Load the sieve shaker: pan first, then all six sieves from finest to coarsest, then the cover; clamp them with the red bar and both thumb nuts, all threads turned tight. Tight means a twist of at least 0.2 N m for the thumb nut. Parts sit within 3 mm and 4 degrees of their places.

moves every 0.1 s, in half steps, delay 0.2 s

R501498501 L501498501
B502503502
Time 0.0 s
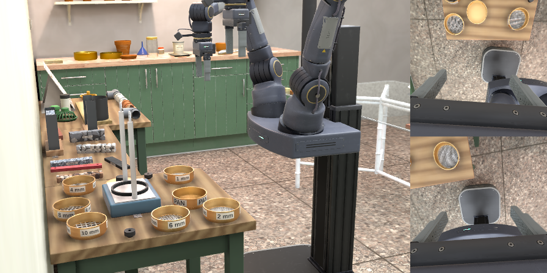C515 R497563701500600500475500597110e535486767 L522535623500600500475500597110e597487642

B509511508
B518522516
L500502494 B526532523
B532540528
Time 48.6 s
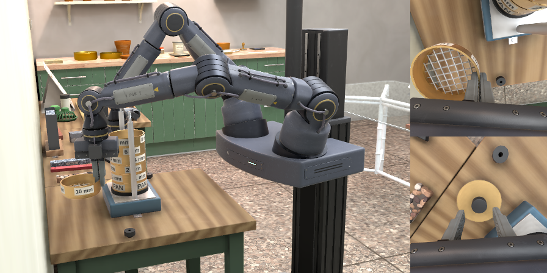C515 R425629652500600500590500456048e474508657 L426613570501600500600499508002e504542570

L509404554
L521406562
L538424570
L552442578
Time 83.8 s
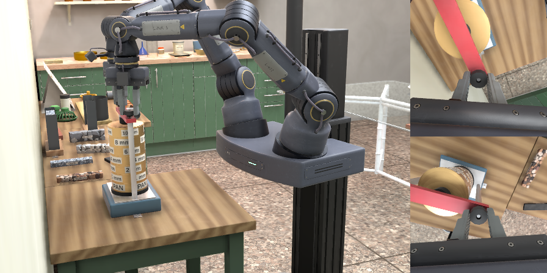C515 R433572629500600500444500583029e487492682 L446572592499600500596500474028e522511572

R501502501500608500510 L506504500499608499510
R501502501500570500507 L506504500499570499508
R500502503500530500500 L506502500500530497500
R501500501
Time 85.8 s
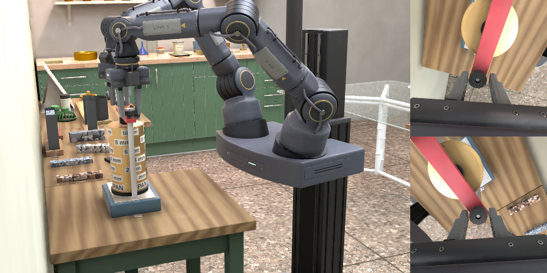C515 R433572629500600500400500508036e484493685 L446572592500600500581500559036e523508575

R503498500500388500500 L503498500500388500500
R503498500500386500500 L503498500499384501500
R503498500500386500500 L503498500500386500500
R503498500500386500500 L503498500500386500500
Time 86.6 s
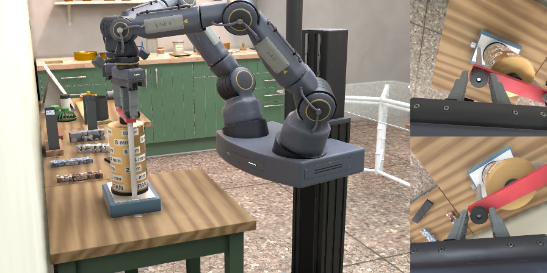C515 R433572629500600500498500400036e479497691 L446572592500600500436500577036e524504584

hold
R503498500499500501485 L503500500500500500485
hold
L503498500
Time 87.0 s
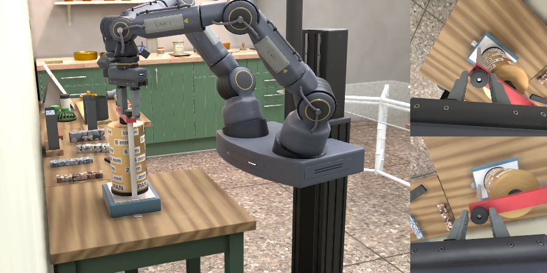C515 R433572629500600500518500402036e478497691 L446572592501600500423500563036e524504585

hold
hold
hold
R501498501501508499500 L504498499500506500500
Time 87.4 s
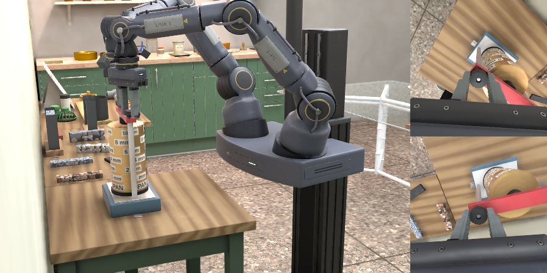C515 R433572629500600499518499402029e478497692 L446572592501600500423500564028e524504585

R501498501501542499500 L504498499500542500492
R501498501501582501500 L504498499500582500500
R501498501501606501500 L503498500500604500500
R501498501500612500500 L503498500500610500500
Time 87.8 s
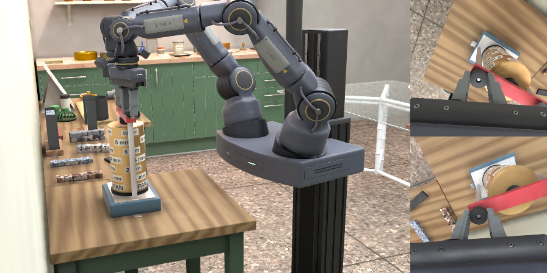C515 R433572629500600500498500400029e478497691 L446572592500600500437500578028e524504585

R501498501500614500500 L503498500500614500500
R501498501500616500500 L503498500500616500500
R501498501500612500500 L503498500500612500500
R501498501501612499500 L503498500500612500500
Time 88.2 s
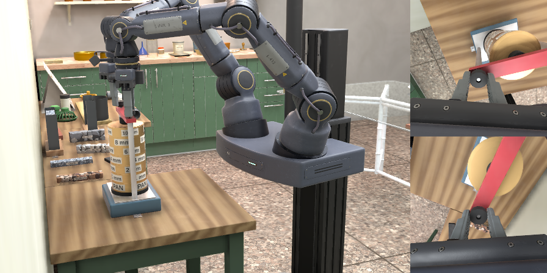C515 R433572629500600499426500433029e481495689 L446572592500600500513500599028e523505580

R501498501500616500500 L503498500500616500500
R501498501500616500500 L503498500500614500500
R501498501500614500500 L503498503500614500500
R501498501500616500500e514494477 L504498501501616499500
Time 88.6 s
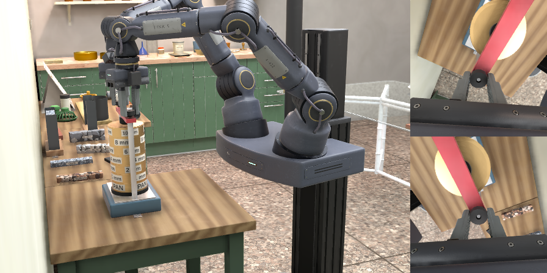C515 R433572629500600500400500509029e484493686 L446572592500600500581500558028e523508576

R501498501500614500500 L504498501501614499500
R501498501500614500500 L504498501500614500500e491520478
R501498501500612500500 L504498501500612500500
R501498501500614500500 L504498501500614500500
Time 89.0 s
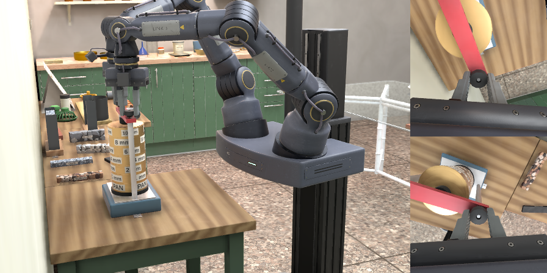C515 R433572629500600500439500579029e487492683 L446572592500600500598500479028e522510572

R501498501500610500500 L506498503499610499500
R501498501500598500510 L506498503499598499510
R501498501500562500507 L507498501500562500508
R501498501500526500500 L507498501500526500500
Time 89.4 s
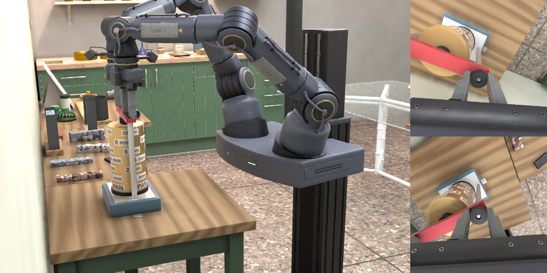C515 R433572629500600500515500599029e490491679 L446572592500600500553500415028e521514569

hold
L504498501
hold
hold
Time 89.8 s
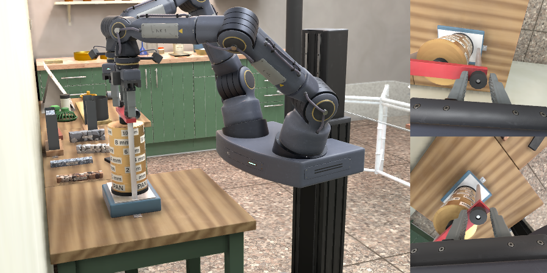C515 R433572629500600500534500594036e491491678 L446572592500600500535500406036e521514567

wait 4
L501498501
hold
hold
hold
R503498500500458500500 L503498500500458500500
R503498500500416500500 L503498500500416500500
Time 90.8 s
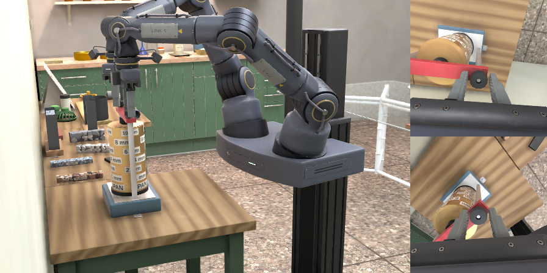C515 R433572629500600500534500594036e490491678 L446572592500600500536500407036e521514568

R501498501500394500500 L501498501500394500500
R501500501500388500500 L501498501500390500500
R501500501500386500500 L503498500500386500500
R503498500500386500500 L503500500500386500500e500492511
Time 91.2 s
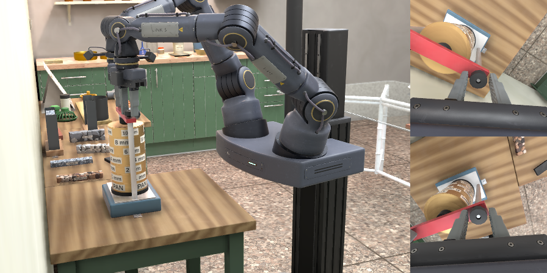C515 R433572629500600500486500599036e489491680 L446572592500600500575500434036e521512570

R503498500500386500500 L503500500500386500500
R503498500500386500500 L503498500500384500500
R503500500500386500500 L503498500500386500500
R503498500500386500500 L503498500500386500500
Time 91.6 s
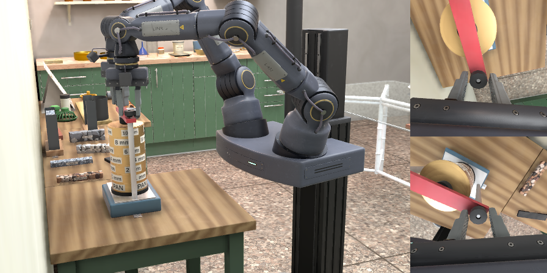C515 R433572629500600500417500556036e486492683 L446572592500600500599500511036e522510573

R503498500500386500500 L503498500500386500500
R501498501500386500500 L503498500500386500500
R503500500500386500500 L503498500500386500500
R503500500500386500500 L503498500500386500500
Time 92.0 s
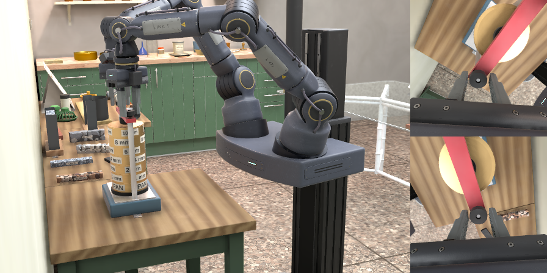C515 R433572629500600500403500477036e483494686 L446572592500600500559500581036e523507577

R503498500500384500500 L503498500500386500500
R503498500500388500500 L501498501500390500500
R503498500500390500500 L503500500500390500500
R503498500500402500500 L503500500500400500500
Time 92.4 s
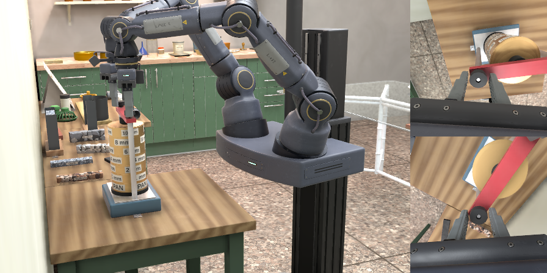C515 R433572629500600500452500412036e480495689 L446572592500600500480500598036e523505582

R501498501500438500500 L503498500500436500500e499500507
R503498500500478500500
L503500500500496500500
R503498500499500501485 L503500500499500501485
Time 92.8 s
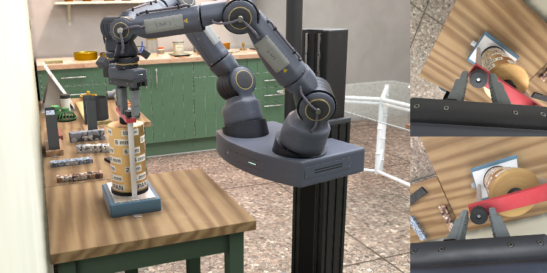C515 R433572629500600500516500401036e478497691 L446572592500600500424500565036e524504585

hold
hold
hold
hold
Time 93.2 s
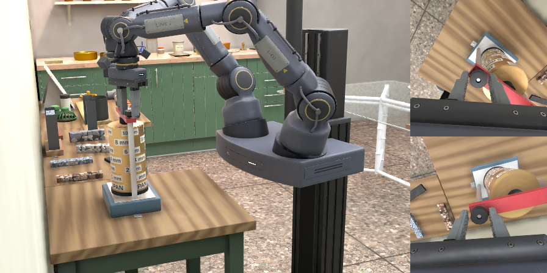C515 R433572629500600500518500402036e478497692 L446572592500600499423500563029e524503585

L503498500500500500492
R501500501501508499500 L503498500500506500500
R501500501501542499500 L503498500500542500500
R501500501500580500500 L503498500500582500500
